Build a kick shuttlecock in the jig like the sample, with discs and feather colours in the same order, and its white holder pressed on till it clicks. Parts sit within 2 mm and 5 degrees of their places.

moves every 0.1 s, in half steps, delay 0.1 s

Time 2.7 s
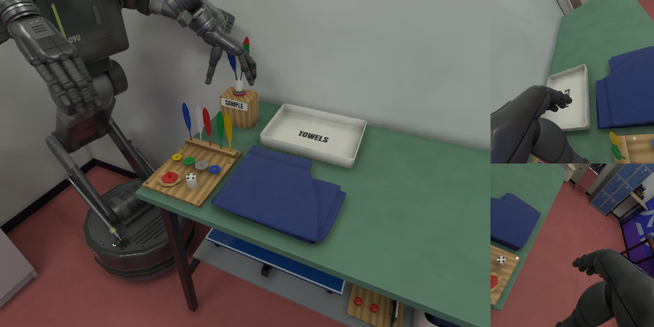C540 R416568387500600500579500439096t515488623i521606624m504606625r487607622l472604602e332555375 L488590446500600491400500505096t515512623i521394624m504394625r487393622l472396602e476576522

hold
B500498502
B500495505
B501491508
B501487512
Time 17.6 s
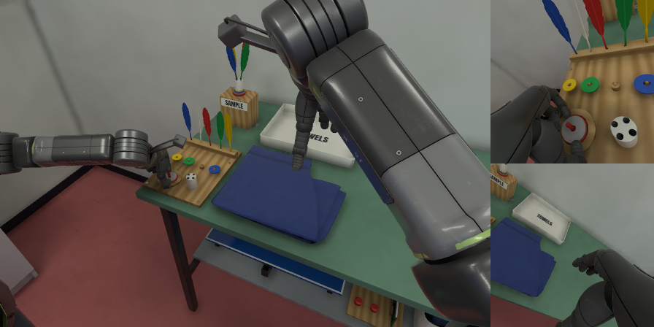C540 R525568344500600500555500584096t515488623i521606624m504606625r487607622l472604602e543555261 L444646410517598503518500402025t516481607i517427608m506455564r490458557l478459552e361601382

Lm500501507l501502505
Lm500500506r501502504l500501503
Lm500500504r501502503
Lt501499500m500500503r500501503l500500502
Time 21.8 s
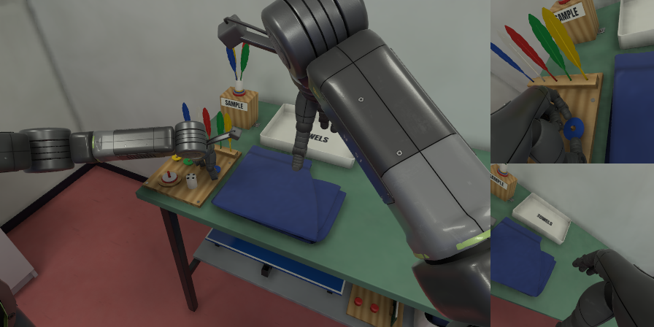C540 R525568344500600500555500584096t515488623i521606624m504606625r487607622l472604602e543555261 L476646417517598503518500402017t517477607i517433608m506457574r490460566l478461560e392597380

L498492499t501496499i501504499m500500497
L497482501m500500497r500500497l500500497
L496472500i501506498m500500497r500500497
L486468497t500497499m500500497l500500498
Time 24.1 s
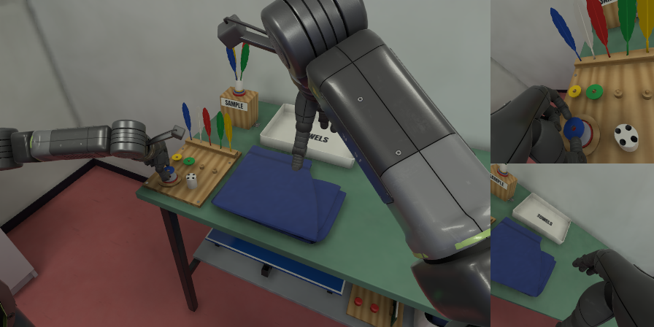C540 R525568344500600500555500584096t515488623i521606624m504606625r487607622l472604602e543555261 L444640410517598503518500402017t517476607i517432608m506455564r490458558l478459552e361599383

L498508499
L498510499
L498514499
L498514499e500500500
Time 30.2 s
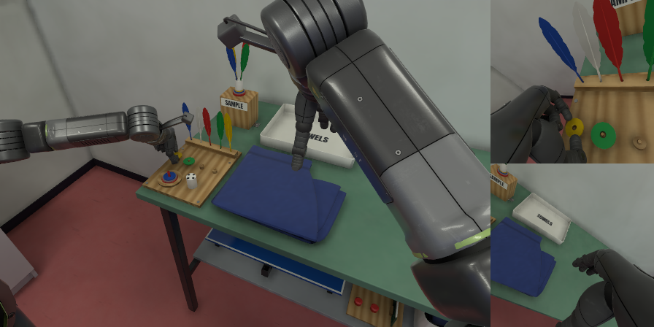C540 R525568344500600500555500584096t515488623i521606624m504606625r487607622l472604602e543555261 L446643431517598503518500402013t518473607i518435608m506456570r490460562l479461556e364596386

L495476459
L492482430m500500497r500499498l500499498e486504497
L491488414e486508493
L492496417e491512491
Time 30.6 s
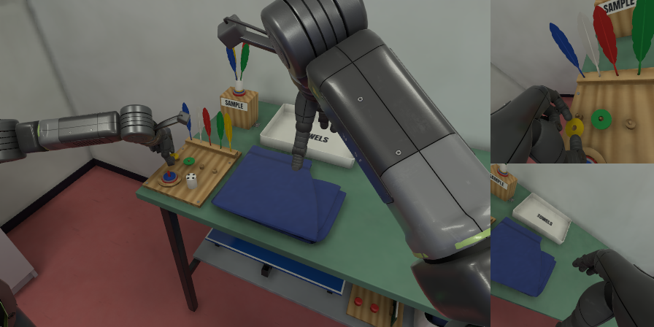C540 R525568344500600500555500584096t515488623i521606624m504606625r487607622l472604602e543555261 L445639421517598503518500402013t518473607i518435608m506456566r490460559l479460553e363596386

L495502436m500499498r500499499l500499499
L496506464
L499506484
L498504495
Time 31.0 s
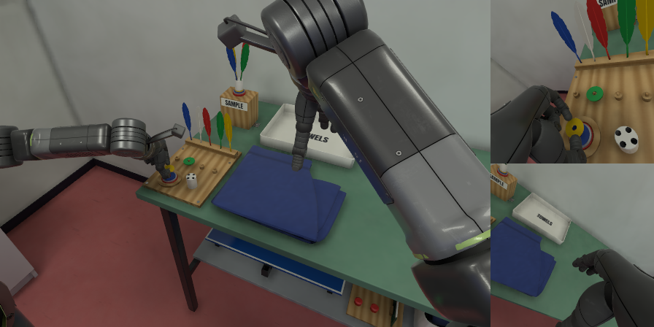C540 R525568344500600500555500584096t515488623i521606624m504606625r487607622l472604602e543555261 L444639410517598504518500402013t518473607i518435608m506455564r490459558l478459552e361598384

hold
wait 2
L496498500502500496500
L494500499505500494500
L495502497
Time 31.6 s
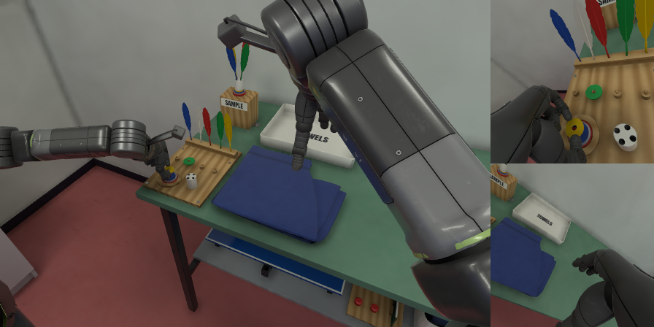C540 R525568344500600500555500584096t515488623i521606624m504606625r487607622l472604602e543555261 L444640410518598504518500402013t518473607i518435608m506455564r490458558l478459552e361599384

L496504498
L498504499
L498506499
L498508499
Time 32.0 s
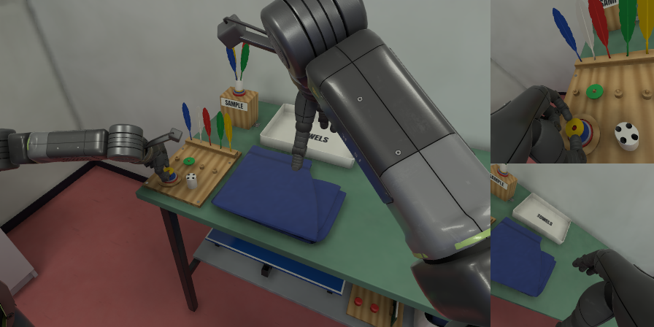C540 R525568344500600500555500584096t515488623i521606624m504606625r487607622l472604602e543555261 L444641410519598506518502402013t518473607i518435608m506455564r490458558l478459552e359599383

L498512499
L498514499
L498512499
L498506499
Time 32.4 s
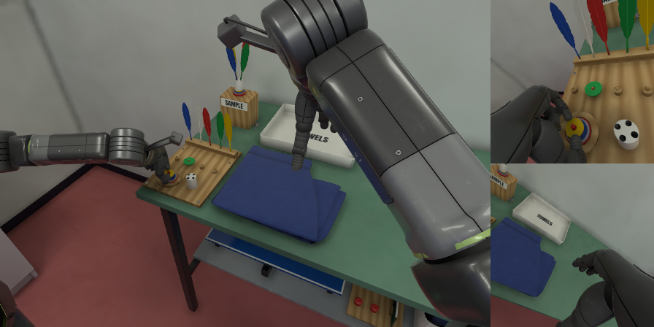C540 R525568344500600500555500584096t515488623i521606624m504606625r487607622l472604602e543555261 L444644410519598506518502402013t518473607i518435608m506455564r490458558l478459552e359600382

hold
hold
L498498499t499498499i501504499r500499499
Lt499499500i500501500r500499500
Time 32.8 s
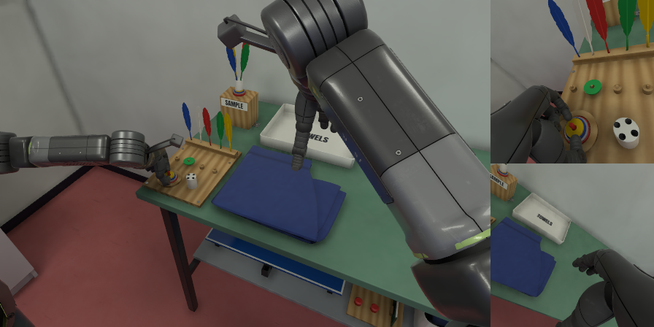C540 R525568344500600500555500584096t515488623i521606624m504606625r487607622l472604602e543555261 L444645410519598506518502402013t518473607i518435608m506455564r490458558l478459552e359601382

Lt500501500i500499500r500501500
Lt500502500r500501500
Lt500503500i499497500
Lt499506500i499493500m500501504r500500502l500501502
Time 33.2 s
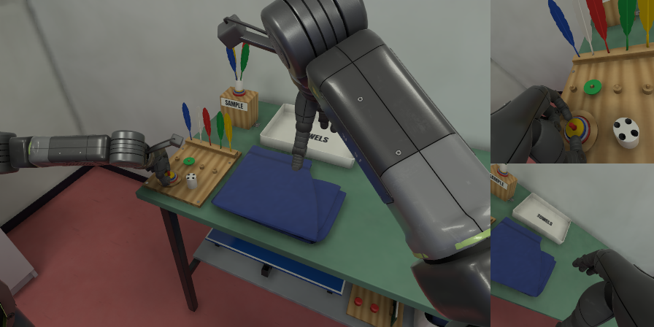C540 R525568344500600500555500584096t515488623i521606624m504606625r487607622l472604602e543555261 L444645410519598506518502402015t517475607i518434608m506455564r491459558l478459552e359601382

Lt499504500m500501507
Lm500501507r500501506l501502504
Lt500500499m500500506
Lr500501504l500500502
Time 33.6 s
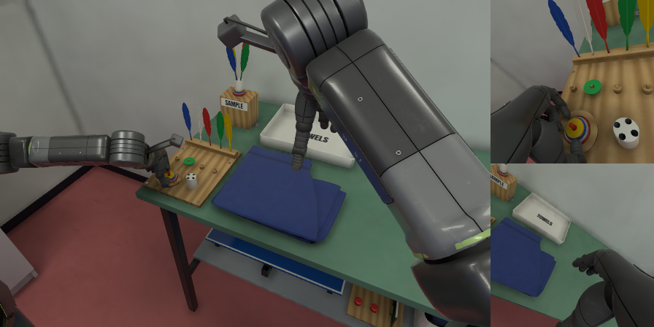C540 R525568344500600500555500584096t515488623i521606624m504606625r487607622l472604602e543555261 L444645410519598506518502402022t516479607i517427608m506456571r491460562l479460555e359601382

Ll500500502
Lm500500501r499500502
Ll500500502
Ll500500502
hold
L498492499
L498486499
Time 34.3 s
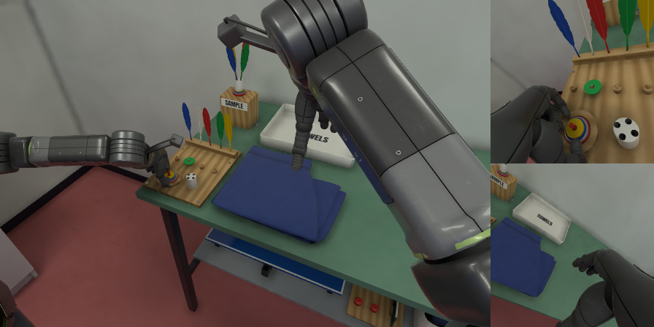C540 R525568344500600500555500584096t515488623i521606624m504606625r487607622l472604602e543555261 L444645410519598506518502402022t517479606i517427608m506456574r490460566l478461559e359601382

L498474499
L501466498
L512466495
L522476489
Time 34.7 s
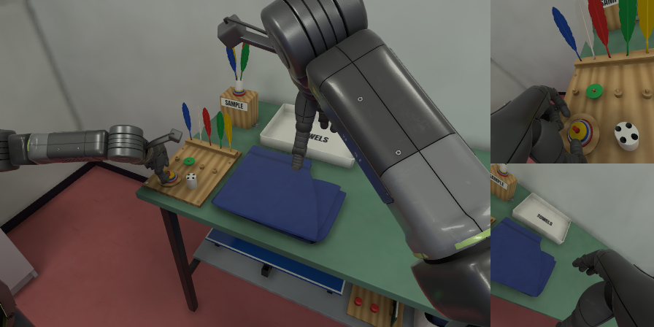C540 R525568344500600500555500584096t515488623i521606624m504606625r487607622l472604602e543555261 L444640410519598506518502402022t517479606i517427608m506456574r490460566l478461559e360599383

L524486488
L519494490e520498504
L510498494
hold
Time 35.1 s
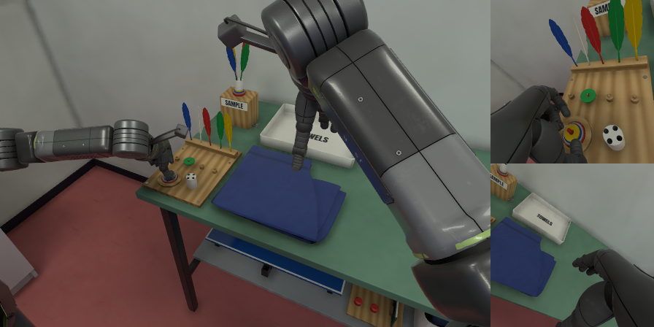C540 R525568344500600500555500584096t515488623i521606624m504606625r487607622l472604602e543555261 L448637408519598506518502402022t517479606i517427608m506456574r490460566l478461559e364599384

hold
hold
Lt500501502i499499502
L498498499t501505509i499493510
Lt501516516i498480516
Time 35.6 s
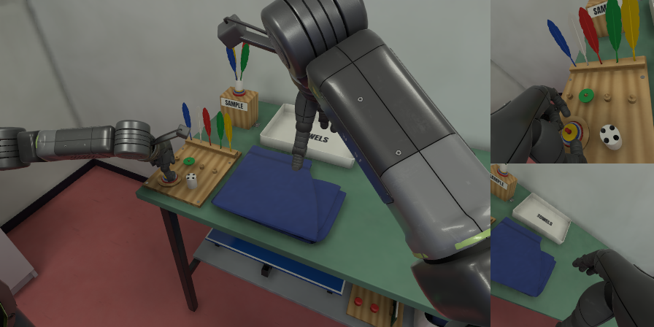C540 R525568344500600500555500584096t515488623i521606624m504606625r487607622l472604602e543555261 L449637408519598506518502402023t517479607i516426609m506456574r490460566l478461559e365599384

Lt501526515i499474513
Lt498527508i500479506
Lt499517502i501487500
Lt498508499
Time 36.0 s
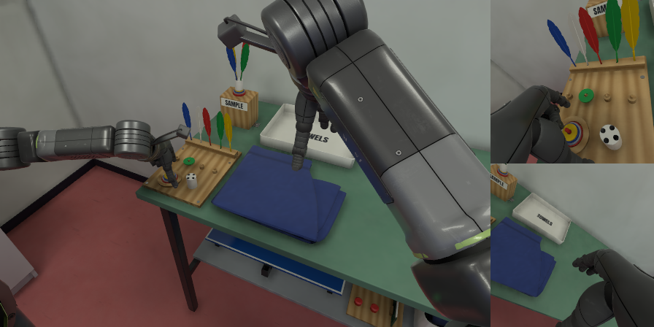C540 R525568344500600500555500584096t515488623i521606624m504606625r487607622l472604602e543555261 L449637408519598506518502402065t517507624i515398625m506456574r490460566l478461559e365599384

Lt499503499
hold
hold
hold
L501496498501502498500t500491501i500504501
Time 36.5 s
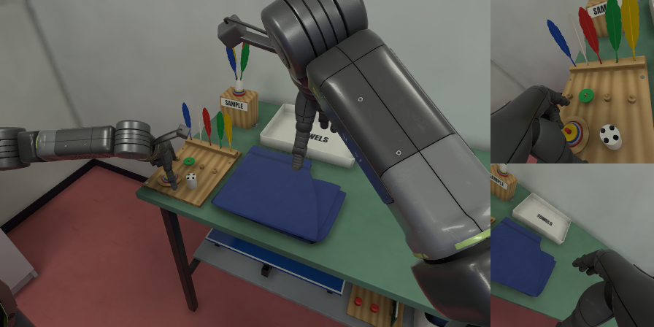C540 R525568344500600500555500584096t515488623i521606624m504606625r487607622l472604602e543555261 L449637408519598506518502402071t515512623i515395624m506456574r490460566l478461559e365599384

L505494496500504496500t500485501i500509501
L510490494500506491500t500484501i500512501
L514488491499510488500t500486501i500509500
L517486489500512487500t500486500i500510499
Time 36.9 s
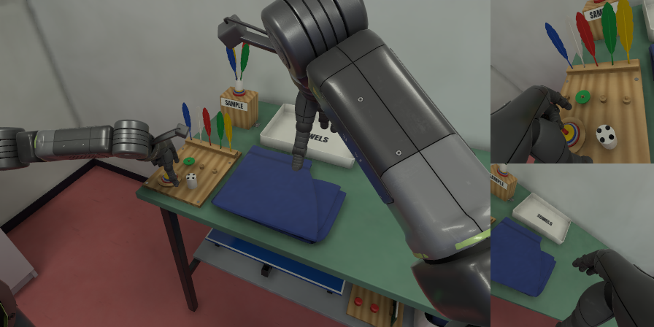C540 R525568344500600500555500584096t515488623i521606624m504606625r487607622l472604602e543555261 L451636407524597505515501401050t515497624i515407626m506456574r490460566l478461559e365599384

L520486488500512487500t500487500i500511500
L522486489500512487500t500489500i500511500
L521486491500512487500t500491500i500512500
L519486490499512486500t500498500i500510500
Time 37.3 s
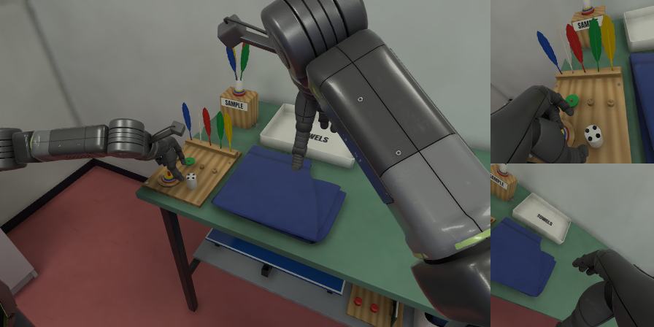C540 R525568344500600500555500584096t515488623i521606624m504606625r487607622l472604602e543555261 L456634405532595503506501400029t515483624i515420626m506456574r490460566l478461559e363599383

L516486491499512486500t500499500i500505500
L514492491499510488500t500502500
L513498493500508491500t500496499i500505499m500500499r500500499l501500499
L507504495t500499500i500502500m500500501r500500501l501500500
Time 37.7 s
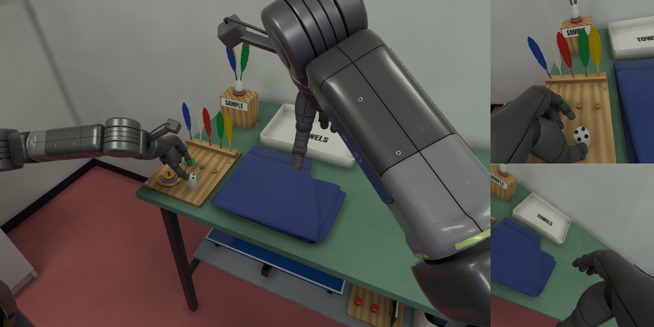C540 R525568344500600500555500584096t515488623i521606624m504606625r487607622l472604602e543555261 L460632403541591499499500400024t515481624i515427626m506456574r490460566l478461559e361600383

L503504499501502498500t500498500i500503500m500500501r501500500
L498504499t500494499i500506499m500500498r500499498l500500499
Lt500499500i500499500m499500500r500499500l500500501
Lm500500501r500500501
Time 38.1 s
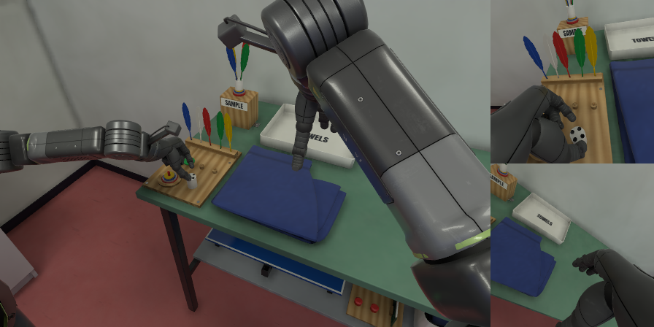C540 R525568344500600500555500584096t515488623i521606624m504606625r487607622l472604602e543555261 L461633403542591499497500400017t515476624i516432625m506456573r490460565l479461559e361600383

Lm500500502
hold
L498500499
L497506501
L497516501
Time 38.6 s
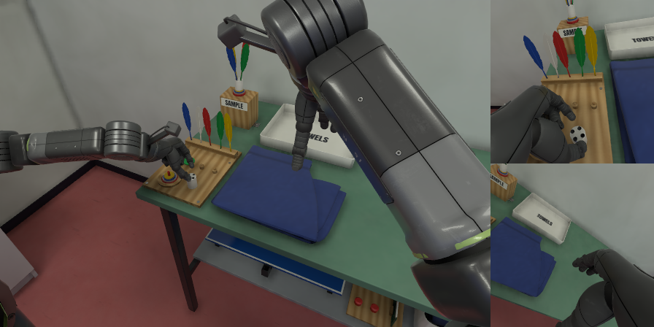C540 R525568344500600500555500584096t515488623i521606624m504606625r487607622l472604602e543555261 L461633403542591499497500400020t515478624i516428625m506456575r490460566l479461560e361601382

L498524499e495502497
L498524499
L497518501501500498500
L498512499
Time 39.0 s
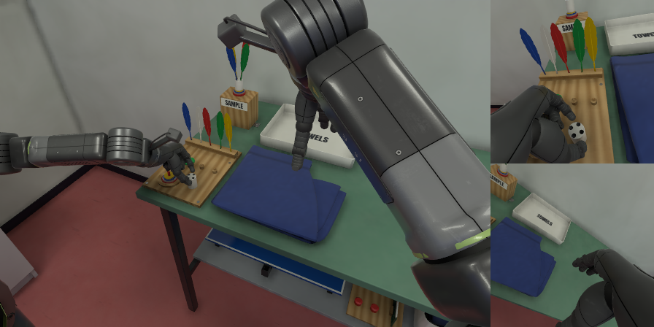C540 R525567344500600500555500584096t515488623i521606624m504606625r487607622l472604602e543555261 L461637403542591499497500400021t515478624i516428625m506456575r490460566l479461560e360601382

hold
hold
hold
Lt500495500i500505500
hold
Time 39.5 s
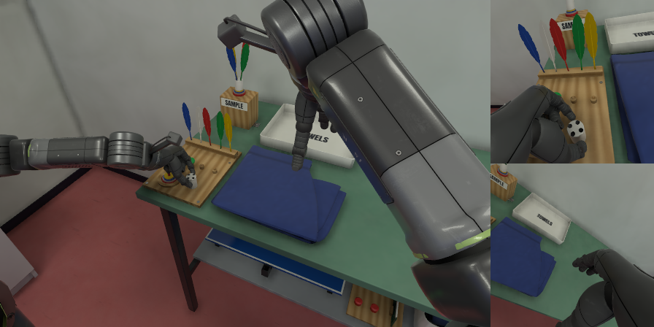C540 R525568344500600500555500584096t515488623i521606624m504606625r487607622l472604602e543555261 L461639403542591499497500400020t515478624i516428625m506456575r490460566l479461560e360602381

Lt500495500
Lt500496500i500505500
Lt500496500i500505500
Lt499500500i500501500
